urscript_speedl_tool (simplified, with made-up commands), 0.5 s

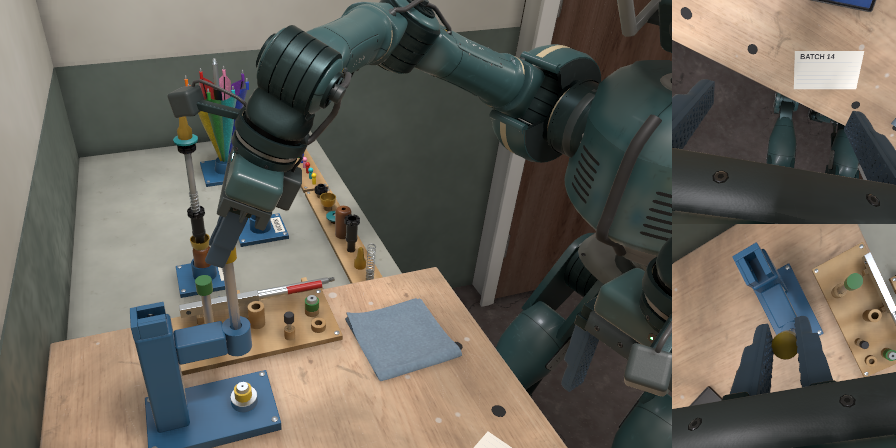R -116 376 500, -42 91 -2, -5 0 100, 20. L 253 410 309, 0 100 0, -55 0 83, 110. Base. Camera 1440, 1 57 82, 100 -1 0

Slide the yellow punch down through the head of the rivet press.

right: speedl(in_tool([-0.057, 0.000, 0.122, -0.01, 0.02, -0.01]), a=5)
right: rq_move(232)
left: speedl(in_tool([0.000, 0.000, 0.000, 0.00, 0.00, 0.00]), a=5)
left: rq_move(0)
set_base([0.000, 0.000, 0.000])
